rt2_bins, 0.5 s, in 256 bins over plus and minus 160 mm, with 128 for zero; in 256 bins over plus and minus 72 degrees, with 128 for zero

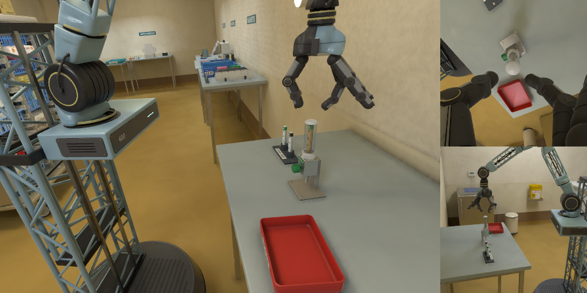R 702 1 278, -1 0 -100, 94 -33 0, 44, tips 0 -38 176, 30 121 161, 0 29 178, -30 121 161. Camera 564 -643 462, -16 89 -43, 99 14 -8

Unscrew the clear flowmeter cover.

0 127 127 121 128 128 101 182 128 128 128 128 129 128 128 128 127 128 129 128
